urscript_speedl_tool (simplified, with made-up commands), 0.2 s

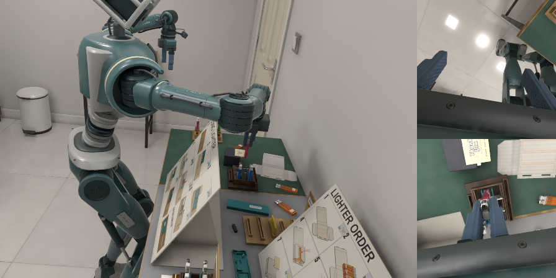R 207 560 1088, 0 98 18, 100 0 -1, 10. L -151 427 1565, 0 100 0, 36 0 -93, 110. Base. Camera 708, 5 46 89, 99 -11 0

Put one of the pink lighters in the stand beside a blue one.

right: speedl(in_tool([-0.138, 0.058, 0.041, 0.00, 0.00, 0.00]), a=5)
right: rq_move(238)
left: speedl(in_tool([0.000, 0.000, 0.000, 0.00, 0.00, 0.00]), a=5)
left: rq_move(0)
set_base([0.000, 0.000, 0.00])
